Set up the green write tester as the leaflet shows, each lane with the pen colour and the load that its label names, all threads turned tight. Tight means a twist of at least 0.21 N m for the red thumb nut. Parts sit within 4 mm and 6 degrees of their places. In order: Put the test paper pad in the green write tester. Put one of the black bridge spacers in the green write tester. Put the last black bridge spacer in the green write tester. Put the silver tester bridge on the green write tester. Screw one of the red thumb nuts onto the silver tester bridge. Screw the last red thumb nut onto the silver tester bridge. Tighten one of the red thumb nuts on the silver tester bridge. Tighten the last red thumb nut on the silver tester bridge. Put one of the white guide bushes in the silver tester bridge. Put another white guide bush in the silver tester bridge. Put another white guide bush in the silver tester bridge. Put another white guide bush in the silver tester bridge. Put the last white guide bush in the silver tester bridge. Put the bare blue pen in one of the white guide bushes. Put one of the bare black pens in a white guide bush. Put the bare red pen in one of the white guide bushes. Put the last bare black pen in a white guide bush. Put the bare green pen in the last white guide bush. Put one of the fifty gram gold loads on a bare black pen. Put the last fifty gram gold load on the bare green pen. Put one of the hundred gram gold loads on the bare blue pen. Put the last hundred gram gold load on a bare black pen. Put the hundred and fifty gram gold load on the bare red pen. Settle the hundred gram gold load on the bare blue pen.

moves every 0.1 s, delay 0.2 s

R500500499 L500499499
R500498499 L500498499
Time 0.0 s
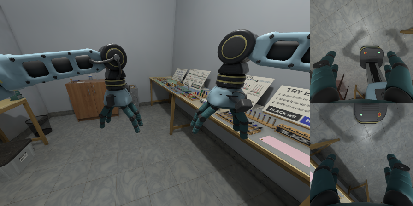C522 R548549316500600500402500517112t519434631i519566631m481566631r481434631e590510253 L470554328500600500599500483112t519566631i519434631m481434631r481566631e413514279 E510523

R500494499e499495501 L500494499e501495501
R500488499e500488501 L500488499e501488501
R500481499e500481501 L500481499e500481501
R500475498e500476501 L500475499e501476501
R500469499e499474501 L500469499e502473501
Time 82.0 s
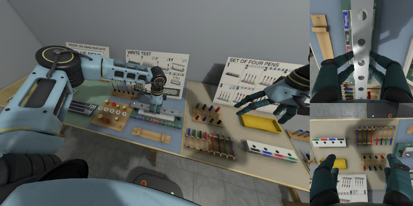C550 R595578304500600500403500525112t519434631i519566631m481566631r481434631e622527232 L502620339500600499524501597028t519522630i519478630m481478630r481522631e433541315 E515550

L499500500
L499502500
L499503499
hold
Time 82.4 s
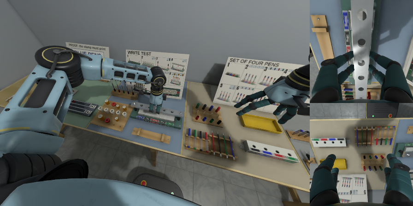C550 R595578304500600500403500525112t519434631i519566631m481566631r481434631e622527232 L502620339500600499524501597028t519522630i519478630m481478630r481522631e433541316 E515550

L500502499
L500501500
L499500499
L500500499
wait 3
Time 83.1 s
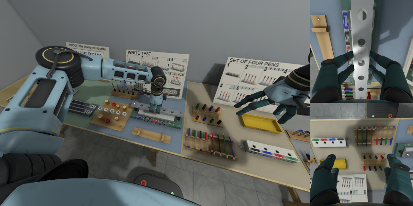C550 R595578304500600500403500525112t519434631i519566631m481566631r481434631e622527233 L502620340500600499524501597028t519522630i519478630m481478630r481522631e433541316 E515550

hold
Lt500493498i500512496m500512496r500488496
Lt500499500i500499500m500499500r500499500
Lt500502500i500498500m500498500r500502500
Lt500504500i500496500m500496500r500504500
L499501499t500505500i500496500m500496500r500505500
Li500497500
Li500497500m500497500r500503500
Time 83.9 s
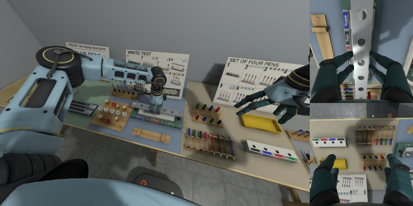C550 R595578304500600500403500525112t519434631i519566631m481566631r481434631e622527232 L502621339500600499524501597035t519525630i519475630m481475631r481525631e434541316 E515550

Lt500502500r500502500
L499495499i500498500r500502500
L499487499t500501501m500499501
L492479498t500501501
L478474497500501500500
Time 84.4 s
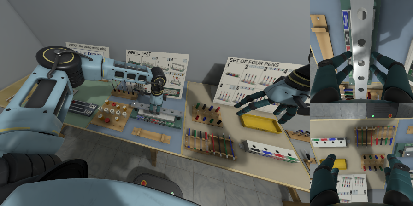C550 R595578304500600500403500525112t519434631i519566631m481566631r481434631e622527232 L502621339500600499524501597041t519529630i519471630m481471631r481529631e433541316 E515550

L461476494500502500500m500499500
L447482493i500499501
L438489491500502500500
L433495491500502500500
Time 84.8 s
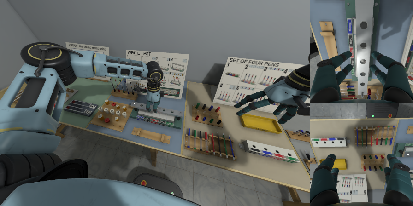C550 R595578304500600500403500525112t519434631i519566631m481566631r481434631e622527232 L497613339500600500525500597043t519530631i519471630m481470631r481530631e427538314 E515550

L432498490
L432499490499502501500e447508465
L432499490499503501500e450512461
L433499490e453514457
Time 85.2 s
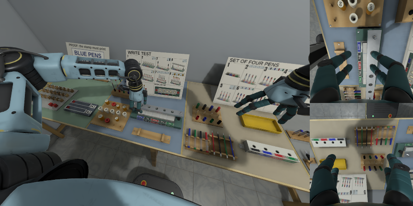C550 R595578304500600500403500525112t519434631i519566631m481566631r481434631e622527232 L476610336501600501527499596044t519530631i519470631m481470631r481530631e408538305 E515550

L433499490500503501500
L433500490
L434506490499502501500
L436516491499502501500
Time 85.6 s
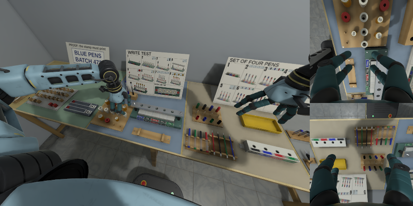C550 R596578304500600500403500525112t519434631i519566631m481566631r481434631e622527233 L454610333501600501530499595044t519530631i519470631m481470631r481530631e391543290 E515550

L446529492499502501500
L460541494500502501500
L476544495
L488538497
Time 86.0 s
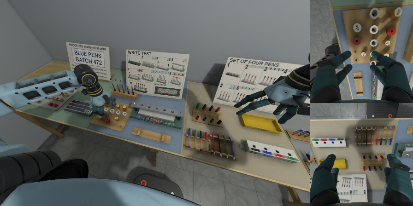C550 R596577305500600500403500525112t519434631i519566631m481566631r481434631e623527233 L434614330502600500532499595044t519530631i519470631m481470631r481530631e381551274 E515550

L495526498
L498514499
hold
L500501499
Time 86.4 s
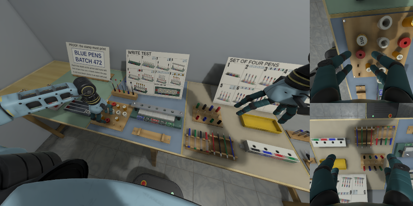C550 R596578305500600500403500525112t519434631i519566631m481566631r481434631e622527233 L428627329501600500533500594044t519530631i519470631m481470631r481530631e380554272 E515550

hold
hold
hold
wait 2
L501499499
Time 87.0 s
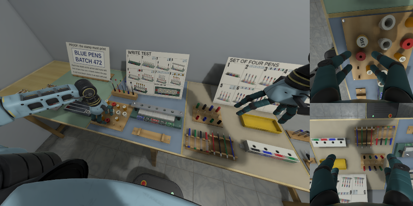C550 R596578305500600500403500525112t519434631i519566631m481566631r481434631e622527233 L428628329501600500533500594044t519530631i519470631m481470631r481530631e380554272 E515550

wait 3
Lt500494500i500507500m500506500r500495501
Lt500498499i500504499m500503499r500497500
Lt500492498i500512497m500512497r500488498
Lt500495500i500506500m500505500r500495500
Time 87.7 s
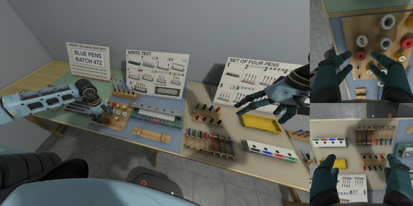C550 R596578305500600500403500525112t519434631i519566631m481566631r481434631e622527233 L428628329501600500533500594039t519527631i519472631m481472631r481528631e380554272 E515550

Lt500497501r500496501
Lt500497501i500502501m500502501r500498501
Lt500497499i500505499m500505499r500495499
Lt500490497i500515495m500516495r500484495
L500501499t500497499i500504499m500504499r500495499
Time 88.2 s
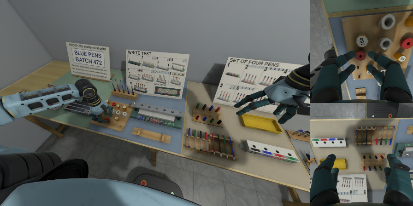C550 R596578305500600500403500525112t519434631i519566631m481566631r481434631e622527233 L428628329501600500533500594026t519522631i519479631m481478631r481521631e380554272 E515550

L499507498t500493498i500510496m500510497r500489496
L499514497500500501500t500504502i500492503m500493503r500508503
L499519497
L500519498r500509503
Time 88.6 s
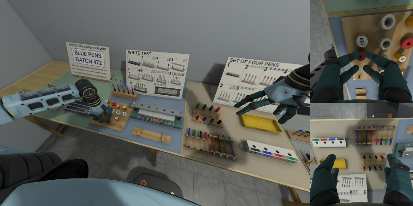C550 R596578305500600500403500525112t519434631i519566631m481566631r481434631e622527233 L428629329501600500533500594011t519515629i519488628m481487628r481512629e381554272 E515550

L500514499i500496501
hold
hold
hold
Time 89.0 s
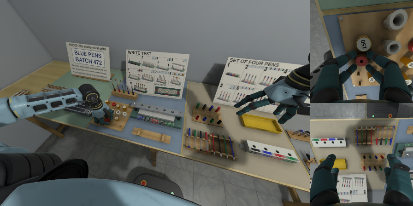C550 R596578305500600500403500525112t519434631i519566631m481566631r481434631e622527233 L428635329500600500533500594022t519519631i519481631m481481631r481519631e381554274 E515550

hold
Lt500495500i500505500m500505500r500495500
hold
Lt500495500i500505500m500505500r500494500
Lt500495500i500505500m500505500r500494500
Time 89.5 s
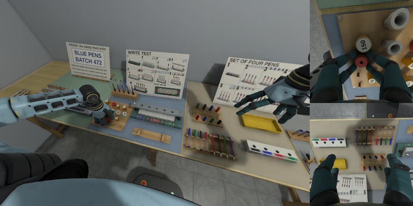C550 R596578305500600500403500525112t519434631i519566631m481566631r481434631e622527233 L428636329500600500533500594021t519518631i519481631m481481631r481519631e381554274 E515550

Lt500495500i500505500m500505500r500494500
Lt500495500i500505500m500505500r500494500
Lt500497500i500503500m500506500r500494500
Lt500498499i500505498m500505498r500495498
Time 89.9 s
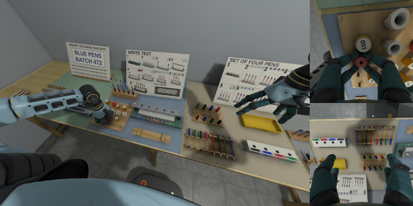C550 R596578305500600500403500525112t519434631i519566631m481566631r481434631e622527233 L428636329500600500533500594008t519512631i519487631m481488631r481512631e381554274 E515550

Lt500495497i500510495m500509495r500491495
Lt500492496i500514493m500513493r500487493
L500495499i500512494m500511494r500489494
L501486499m500508497r500491496
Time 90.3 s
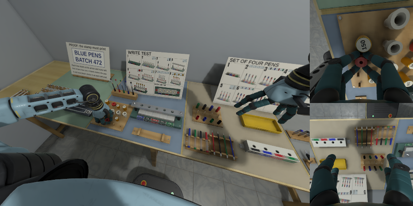C550 R596578305500600500403500525112t519434631i519566631m481566631r481434631e622527233 L428636329500600500533500594005t519510631i519489631m481490631r481509631e381554274 E515550

L510476499500497500500m500504498r500494497
L525469499500492500500m500501500r500497499
L541469499500487500500
L554473499500483500500
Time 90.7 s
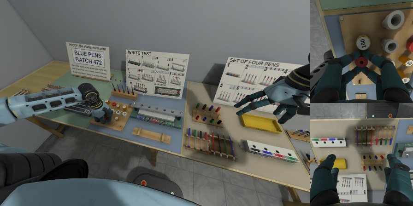C550 R596578304500600500403500525112t519434631i519566631m481566631r481434631e623527233 L428632329500600500532500595003t519510630i519490630m481496628r481504629e381553273 E515550

L562478500500481500500
L566482500500479500500
L567484499500477499500
L568485498500476499500
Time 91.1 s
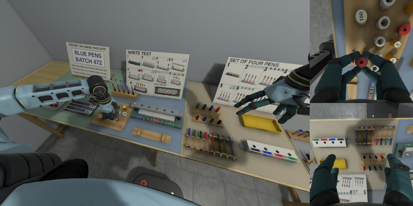C550 R596578305500600500403500525112t519434631i519566631m481566631r481434631e622527233 L444623329499600500516500599003t519509630i519490630m481495629r481504629e386550283 E515550

L568484498500475499500
L568484499500474499500
L568485499500473499500
L568485499500473499500e557488532
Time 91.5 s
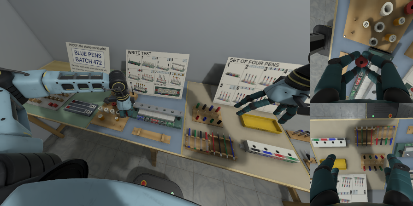C550 R596578304500600500403500525112t519434631i519566631m481566631r481434631e622527233 L466618329499600500489500599003t519509630i519490630m481495629r481504629e399545299 E515550

L568485499500473499500e559488527
L568484500500474499500t499492496i501513494r501497499
L567484500500474499500
L567484500500475499500
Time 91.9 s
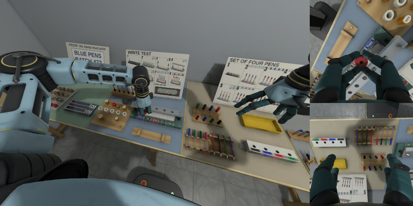C550 R595578304500600500403500525112t519434631i519566631m481566631r481434631e622527233 L488613330498600500460500591003t519509630i519490630m481495629r481504629e417541310 E515550

L567485500501476498500
L568485499501478498500
L566489499501480499500
L563496500501482499500
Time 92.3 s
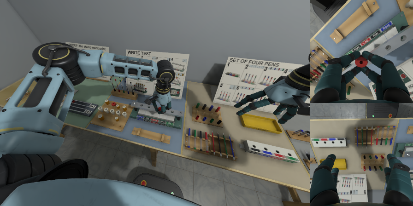C550 R595578304500600500403500525112t519434631i519566631m481566631r481434631e622527232 L510608330498600499435500576003t519509630i519490630m481495629r481504629e437538316 E515550

L551505500501485499500i501513494m501501500r501498499
L533513500501490499500
L516515500
hold
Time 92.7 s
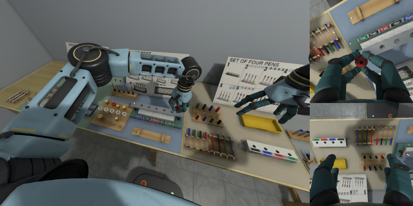C550 R595578304500600500403500525112t519434631i519566631m481566631r481434631e622527233 L531606330498600499420499561003t519509630i519490630m481495629r481504629e458539315 E515550

L500505501501499498500
hold
Li501514493m501501499r501498499
Li501514493m501501500r501498499
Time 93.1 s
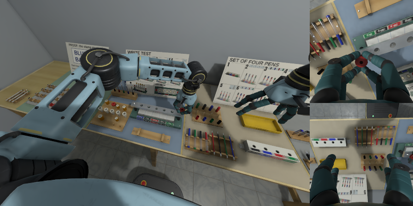C550 R595578304500600500403500525112t519434631i519566631m481566631r481434631e622527232 L536610330499600499418500557003t519509630i519490630m481495629r481504629e462542314 E515550

hold
hold
L498499499
L497499499i501514493m501501499r501498499
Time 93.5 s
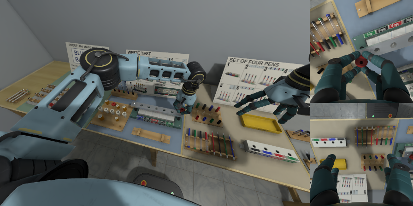C550 R595578304500600500403500525112t519434631i519566631m481566631r481434631e622527233 L536610331500600500418500557003t519509630i519490630m481495629r481504629e462542315 E515550

Li501514493m501501499r501498499
Li501514493m501501499r501498499
Li501514493m501501500r501498499
Li501514493m501501500r501498499
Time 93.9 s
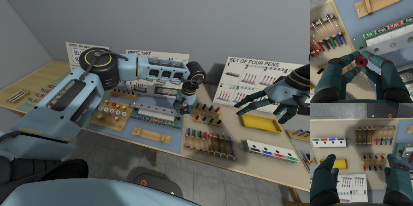C550 R595578304500600500403500525112t519434631i519566631m481566631r481434631e622527233 L535610331500600500418500557002t519509630i519490630m481495629r481505629e461542315 E515550

Li501514493m501501500r501498499
L499500500500497500500i501514493m501501500r502498499
L499501501500479500500i501514493m501501500r502498499
L499503501500462500500i501514493m501501499r502498499
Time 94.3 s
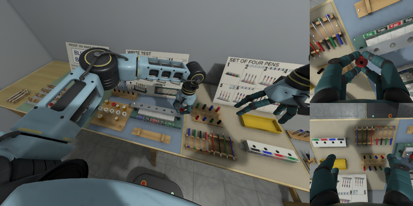C550 R595578304500600500403500525112t519434631i519566631m481566631r481434631e622527232 L535610331500600500418500557002t519509630i519490630m481495629r481505629e461542315 E515550

L499506501500463500500i501514493m501501499r502498499
L499508500i501514493m501501500r502498499
L499510500i501514493m501501500r502498499
L499510499i501514493m501501500r502498499
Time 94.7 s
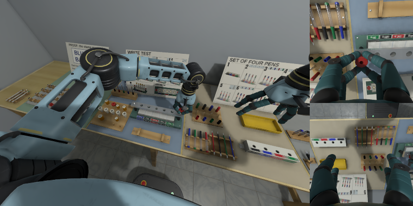C550 R595578304500600500403500525112t519434631i519566631m481566631r481434631e622527232 L535611331500600500403500526002t519509630i519490630m481495629r481505629e462541314 E515550

L499508499i501514493m501501500r502498499
Li501514493m501501500r502498499
Li501514493m501501500r502498499
Li501514493m501501499r502498499
